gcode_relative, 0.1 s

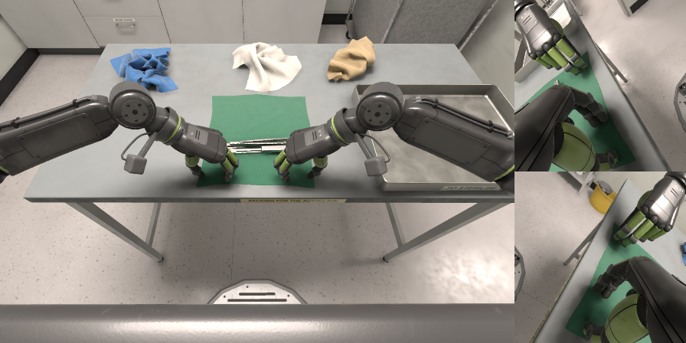R 385 -96 840, 1 0 -100, 1 100 0, 40, tips 15 20 124, 24 75 125, 6 75 125, -10 41 66, -21 40 59. L 386 99 840, 0 -1 -100, 0 100 -1, 40, tips 15 -19 125, 24 -74 125, 6 -74 125, -10 -41 66, -21 -39 60. Base. Head 0 58. Camera 91 0 1325, 53 0 -85, 0 -100 0

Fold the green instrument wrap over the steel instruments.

T1 G91 G1 X0.1 Y0.1 Z-2.0
T2 G91 G1 X0.0 Y0.0 Z-2.0 A0.0 B0.0 C0.0 S39.5
